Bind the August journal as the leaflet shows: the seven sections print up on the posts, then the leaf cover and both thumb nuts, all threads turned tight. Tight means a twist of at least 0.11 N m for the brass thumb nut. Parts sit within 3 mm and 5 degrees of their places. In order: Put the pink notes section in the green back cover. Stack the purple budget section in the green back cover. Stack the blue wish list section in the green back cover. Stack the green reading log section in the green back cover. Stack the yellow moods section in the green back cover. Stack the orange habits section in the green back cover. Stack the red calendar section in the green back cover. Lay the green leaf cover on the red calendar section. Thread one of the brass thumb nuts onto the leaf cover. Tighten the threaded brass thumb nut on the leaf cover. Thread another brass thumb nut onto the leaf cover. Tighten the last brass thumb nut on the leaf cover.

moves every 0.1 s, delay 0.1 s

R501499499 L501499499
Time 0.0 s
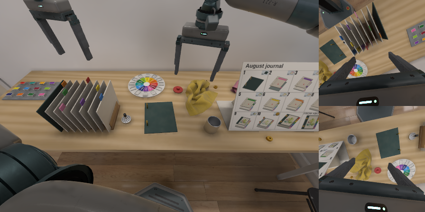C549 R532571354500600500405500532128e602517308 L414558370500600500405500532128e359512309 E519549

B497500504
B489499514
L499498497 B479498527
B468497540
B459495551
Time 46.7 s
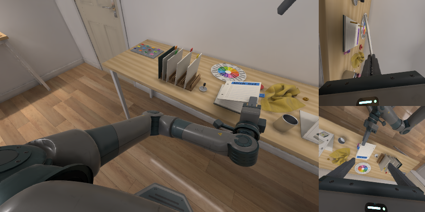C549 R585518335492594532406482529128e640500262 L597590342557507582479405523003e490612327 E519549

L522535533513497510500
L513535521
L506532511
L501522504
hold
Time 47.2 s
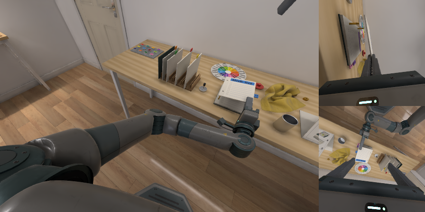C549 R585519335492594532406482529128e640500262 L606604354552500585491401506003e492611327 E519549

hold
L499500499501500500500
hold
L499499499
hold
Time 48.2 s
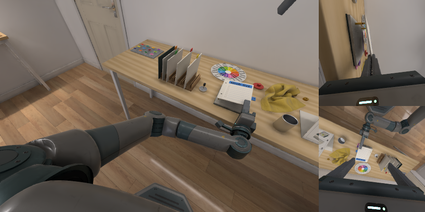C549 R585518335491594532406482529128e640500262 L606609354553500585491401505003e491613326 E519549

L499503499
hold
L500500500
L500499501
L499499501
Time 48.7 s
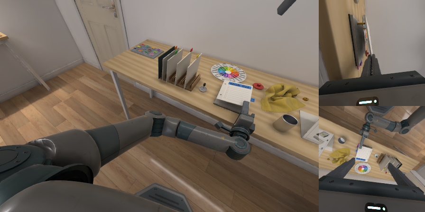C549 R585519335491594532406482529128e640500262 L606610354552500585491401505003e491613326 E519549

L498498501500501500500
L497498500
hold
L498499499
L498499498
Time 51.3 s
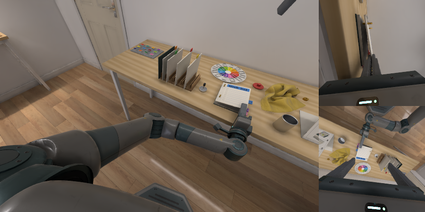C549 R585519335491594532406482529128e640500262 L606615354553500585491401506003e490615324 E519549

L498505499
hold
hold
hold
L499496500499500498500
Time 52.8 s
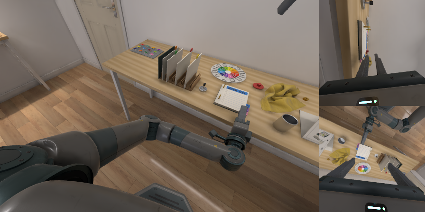C549 R585518335491594532406482529128e640500262 L597608344555501584484402512022e486618324 E519549

L469437509493510492500e468479534
L470435512493510491500e468477534
L470435512493510491500e468475533
L470434512494510491500e468473531
L470434512494510491500e467472530
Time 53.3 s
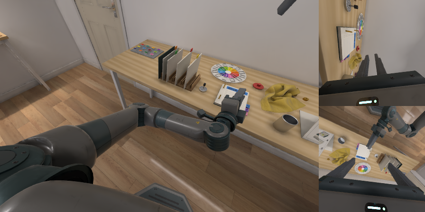C549 R585519335491594532406482529128e640500262 L585583348566503575476406525022e474611337 E519549

L470435512493511491500e467470528
L470435512493511491500e466468527
L470434512493511491500e465466526
L469434511493510491500e464464525
L469434511493510491500
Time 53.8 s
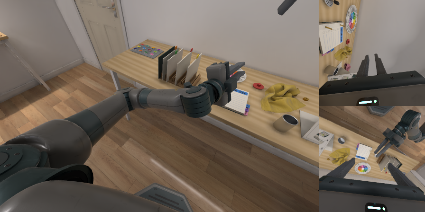C549 R585519335491594532406482529128e640500262 L573557353577501564470413538022e460598348 E519549

L469434511493510491500
L469434512493511491500
L469434512493511491500
L468434512493511491500
L468434511493510491500
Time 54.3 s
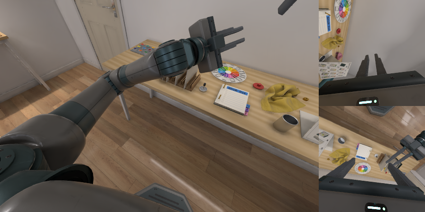C549 R585518335491594532406482529128e640500262 L561531358585498552466421552022e446583357 E519549

L468434511493510491500
L468435512493510491500
L465438515491510490500
L460446518490509489500
L456472522487504488500
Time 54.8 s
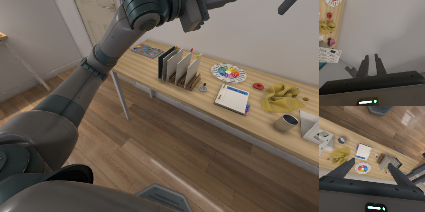C549 R585518335491594532406482529128e640500262 L549505364591492540465432565022e430568360 E519549

L454501526486499487500
L459532527486494489500
L465550525487491491500
L471560522488490493500
L473564521488489493500
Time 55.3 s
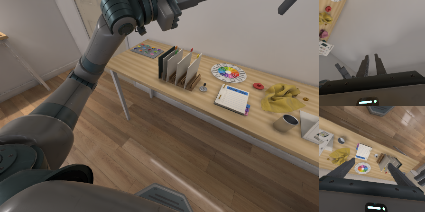C549 R585518335491594532406482529128e640500262 L532511374588486546454452574022e416578354 E519549

L474565521488489494500
L474566520488489494500
L474565520488489494500
L474566520488488494500
L474566520488488494500
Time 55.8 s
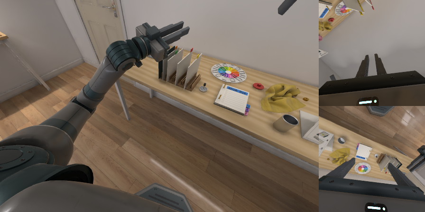C549 R585518335491594532406482529128e640500262 L522538383579488560439469573022e410604341 E519549

L473566520489488495500
L473566520489489495500
L473566520488489494500
L474567520488489494500
L474566520488488494500
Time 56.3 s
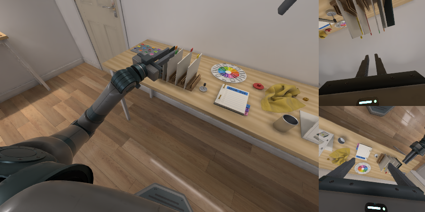C549 R585518335491594532406482529128e640500262 L511565392568493573426487566022e406624322 E519549

L478561521489489495500
L484553523491491496500
L496535524494494497500
L505519524
L507507517
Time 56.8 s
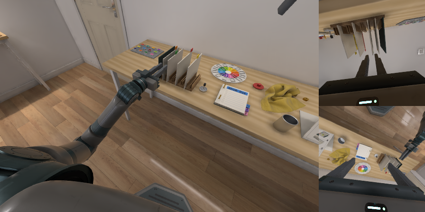C549 R585518335492594532406482529128e640500262 L505587402558499582418500558022e409637307 E519549

hold
hold
hold
hold
hold
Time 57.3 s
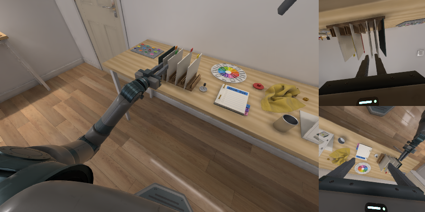C549 R585518335492594532406482529128e640500262 L506588405557500582418500557022e412637308 E519549

L505499507
L510499514
L515499521
L518499524
L517498523500499500500
L514498520
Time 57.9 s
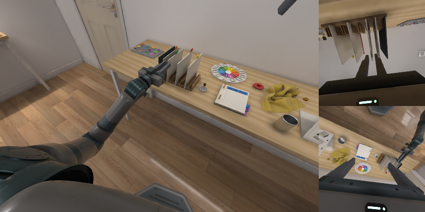C549 R585518335492594532406482529128e640500262 L511588411557500582418500557022e417636312 E519549

L509499512
hold
hold
L500499500
L499499500500500500478
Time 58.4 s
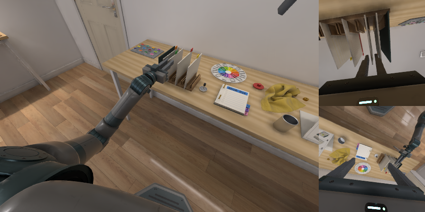C549 R585518335492594532406482529128e640500262 L514588416556500583417500556022e422635315 E519549

hold
hold
hold
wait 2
L498485496e496492510
L496470493e495486517
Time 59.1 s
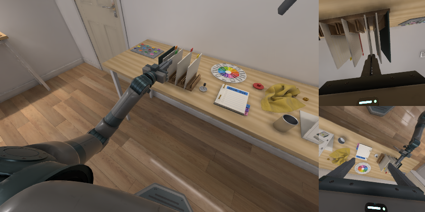C549 R585518335492594532406482529128e640500262 L514588416557500582418500557003e422635315 E519549

L494453491e496480525
L493444490500501500500e498475529
L493435490
L494430490
L494426490
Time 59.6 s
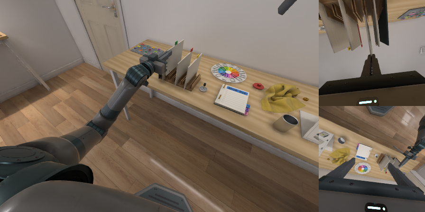C549 R585518335492594532406482529128e640500262 L512571414557501582418500557003e420627325 E519549

L494425490
L494425491
L494425491
L494425491
L497429488502500501500
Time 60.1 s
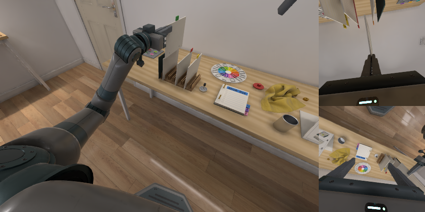C549 R585519335492594532406482529128e640500262 L510542410557501582418500557003e424609341 E519549

L511454478505501506500
L528484468508503511500
L541512460510504515500
L547527458511505517500
L549533456512505518500
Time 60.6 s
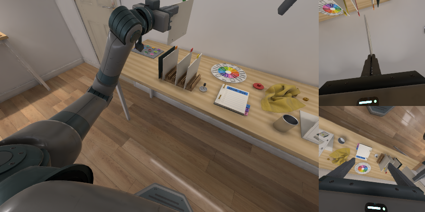C549 R585518335492594532406482529128e640500262 L516526401558501581420488558003e430596350 E519549

L550536456512505518500
L550537456512505518500
L550537456511506518500
L549537456511506518500e525506497
L549537456512506518500
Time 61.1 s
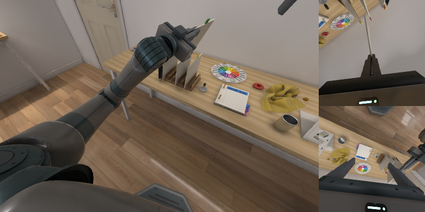C549 R585518335492594532406482529128e640500262 L537541384563503578430459559003e439600349 E519549

L548537457512505518500
L548538457512505519500
L549537457511505519500
L549537456511505519500e538501495
L549537456511505518500e539499494
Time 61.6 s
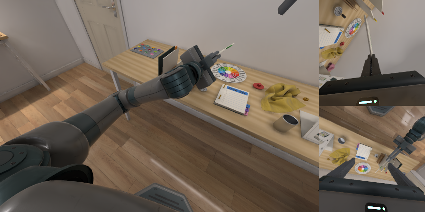C549 R585518335492594532406482529128e640500262 L557557367567508574448433554003e453603347 E519549

L548537456512505518500
L548537457512505518500
L548537457512505518500
L548539460512505518500
L549540465513503518500e544496486
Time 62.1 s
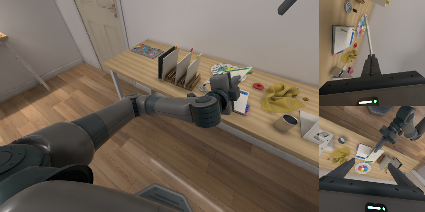C549 R585519335492594532406482529128e640500262 L578573349568513572471415543003e470603343 E519549

L549542477515500517500e543495485
L549542492517496515500e540496484
L544540514518492510500e534499483
L537537531518489506500e527502483
L527536537516488502500e520505485
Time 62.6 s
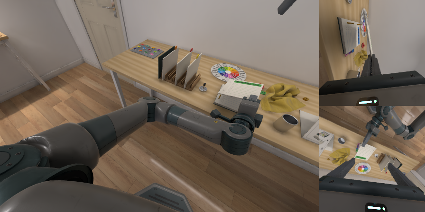C549 R585518335491594532406482529128e640500262 L598590342563513576491403523003e487602337 E519549

L519535534513490500500
L510534523508494500500
L504531512504497500500
L500522504
L499512501
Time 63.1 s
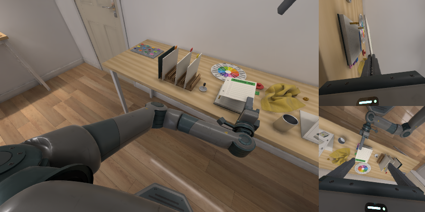C549 R585518335491594532406482529128e639500262 L606604354553500585491401506003e493605331 E519549

hold
hold
hold
hold
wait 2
L498498500
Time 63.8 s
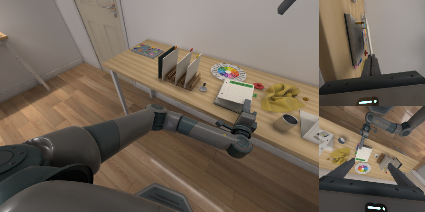C549 R585518335491594532406482529128e640500262 L606608354553500585491401506003e492607330 E519549

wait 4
L498501499
L497503499
L498505499501499499500
L498505499
hold
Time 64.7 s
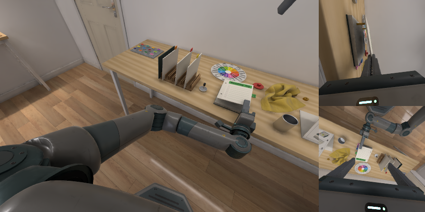C549 R585518335491594532406482529128e640500262 L606609354553500585491401506003e492607330 E519549

L500501499500500500500
L500500500
hold
L499499501
L498499501
L497499500
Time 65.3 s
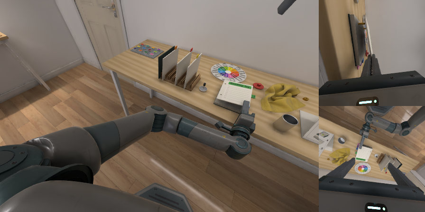C549 R585518335491594532406482529128e640500262 L606610354552500585491401506003e492608329 E519549

hold
L497498498
hold
L499498498
L500499498
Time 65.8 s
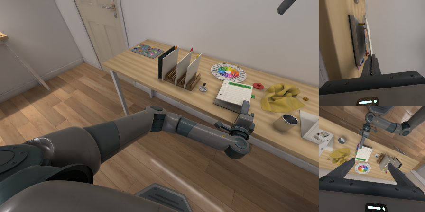C549 R585518335491594532406482529128e640500262 L606610354553500585491401506003e492608329 E519549

L500500499
L500502499
L500502500
L499503501
hold
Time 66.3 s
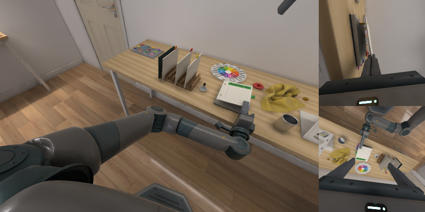C549 R585518335491594532406482529128e640500262 L606611354552500585491401506003e492609329 E519549

L498502500
L497501500
L497501499
L498500499
L499500498
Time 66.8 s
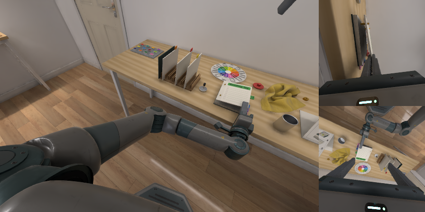C549 R585518335491594532406482529128e640500262 L606612355553500585491401505003e491609329 E519549

Le503497500
L499500499
L499501500
L499503500
L499504500
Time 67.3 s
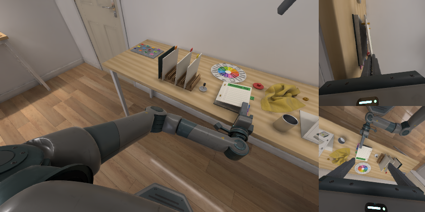C549 R585518335491594532406482529128e640500262 L606613354553500585491401506003e492609329 E519549

L499505500
L499506499
L499506499
hold
hold
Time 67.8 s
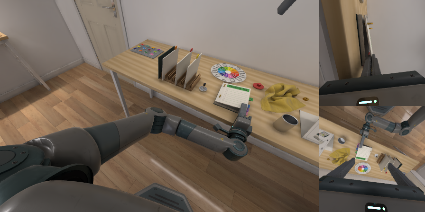C549 R585518335491594532406482529128e640500262 L606615354553500585491401506003e492610328 E519549

hold
hold
L498496500499500498500
L498493500498500496519
L498491500497500495500
L497492498497500495500
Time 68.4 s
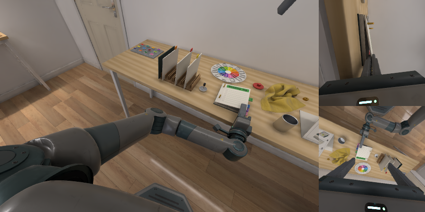C549 R585518335491594532406482529128e640500262 L606615354552500585489401507008e491610328 E519549

L492495489
L485495479
L479490469e493507499
L475481466499500498500e493504501
L474464477497501496500e490496509
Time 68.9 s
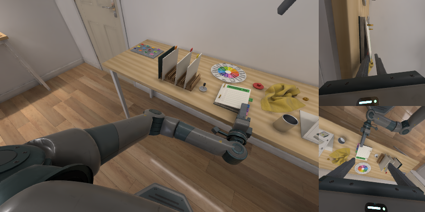C549 R585519335491594532406482529128e640500262 L603613351553501585485402510022e489612327 E519549

L475449493495503494500e486488518
L476438508494504493500e483481525
L477433515493504492500e483477527
L478432518492504491500e484475526
L479431518492504491500e485474525
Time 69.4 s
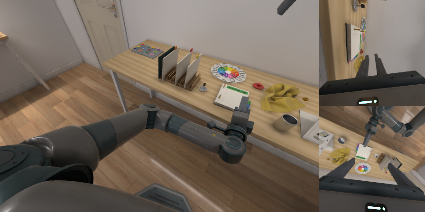C549 R585519335491594532406482529128e640500262 L593594346556503583479404517022e484608334 E519549

L479431519492504491500e485473524
L479431518493505491500e486472523
L479431519493505491500e486471522
L479431519492505491500e487470521
L478431519492504491500e488469519
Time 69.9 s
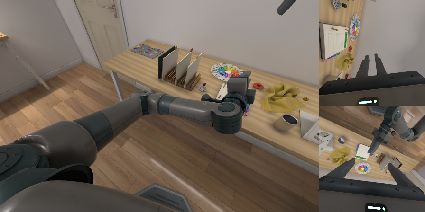C549 R585518335491594532406482529128e640500262 L585567354562505578469410530022e478597344 E519549

L479431518492504491500e489468518
L478431518492504491500e489468517
L479431518492505491500e488467517
L479431518492505490500e489467515
L478431519492505490500
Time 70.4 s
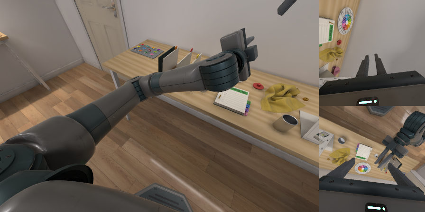C549 R585519335491594532406482529128e640500262 L577539362567506574461419543022e474583351 E519549

L476432520492504490500
L473437520491504489500
L467457520489502486500
L461483520487500483500
L460515517487498483500
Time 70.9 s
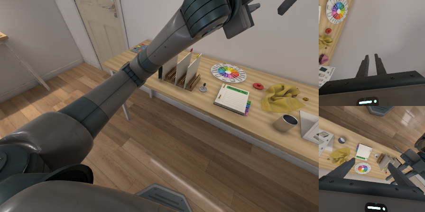C549 R585519335491594532406482529128e640500262 L567514371573505569453431555022e470571356 E519549

L462540513488496484500
L466556509489495485500
L469564506490494486500
L470566505491494487500
L470567505491494488500
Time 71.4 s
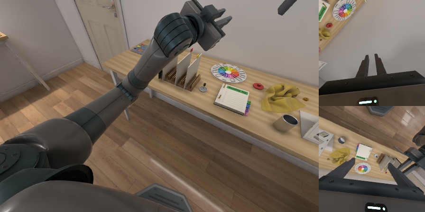C549 R585519335491594532406482529128e640500262 L554525376571502571439452563022e460594350 E519549

L470567504491494488500
L469567505490494488500
L470567504490494488500e465562447
L470567505490494488500e463558442
L470568504491494488500e464553438
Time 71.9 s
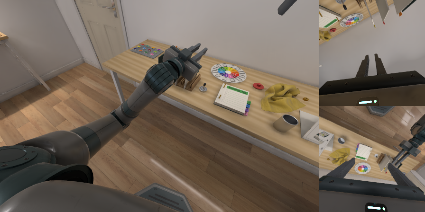C549 R585519335491594532406482529128e640500262 L541556379564500577426475562022e446623332 E519549

L471567505491494487500e466548436
L475563507491495488500e471540440
L481555511492495490500
L492538517495496493500
L503521520
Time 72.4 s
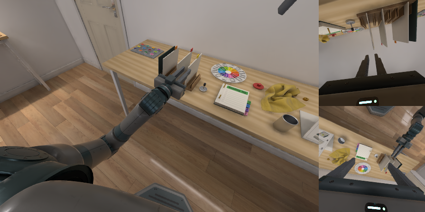C549 R585518335491594532406482529128e640500262 L531582382558500581419496558022e434641308 E519549

L506508516
L505502509
hold
hold
hold
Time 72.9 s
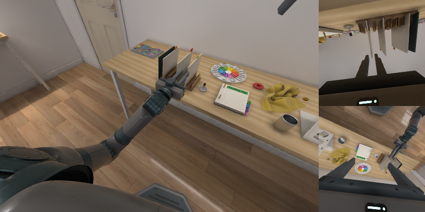C549 R585518335491594532406482529128e640500262 L532588387557500582418500557022e435643305 E519549

hold
hold
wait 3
L505499506
L510500513
L515500521
